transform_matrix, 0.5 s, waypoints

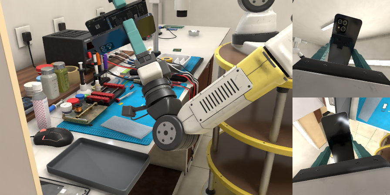R 659 7 1089, -4 77 -64, -39 -60 -70, 75. L 656 60 1044, 4 -77 64, 40 60 69, 75. Camera 895 701 1186, -36 -84 -41, -92 40 -2
right matrix: 0.918 -0.394 -0.041 0.659 -0.224 -0.601 0.767 0.007 -0.327 -0.695 -0.640 1.089; gripper: 0.075
left matrix: 0.916 0.399 0.044 0.656 -0.226 0.601 -0.766 0.060 -0.332 0.692 0.641 1.044; gripper: 0.075

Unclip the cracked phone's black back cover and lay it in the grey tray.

right matrix: 0.886 -0.463 -0.002 0.659 -0.336 -0.645 0.686 0.003 -0.319 -0.607 -0.727 1.086; gripper: 0.065
left matrix: 0.985 0.166 0.049 0.676 0.006 0.253 -0.968 0.105 -0.173 0.953 0.248 1.026; gripper: 0.065
